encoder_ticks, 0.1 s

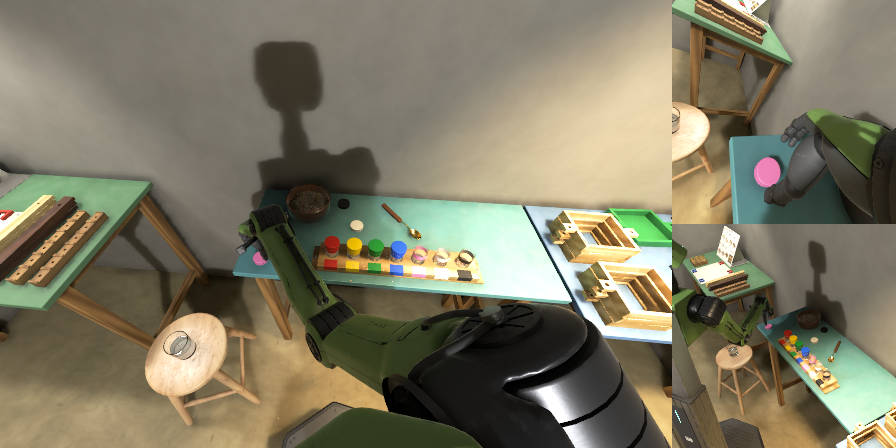R joints 29 -9 76 -69 -13, 636 -62 61, 0 0 -100, 97 25 0, 72, tips 15 3 124, 23 90 126, 7 90 126, -10 40 66. Torso joints 749. Base. Head -30 49. Camera 118 -39 701, 57 -33 -75, -50 -87 0
2375,1948,2912,1268,1901,72,15,3,124,23,90,126,7,90,126,-10,40,66,749,0,0,2048,1706,2605

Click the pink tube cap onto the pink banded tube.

2372,1952,2863,1320,1906,63,15,8,124,23,86,126,7,85,126,-10,40,66,749,0,0,2048,1707,2605
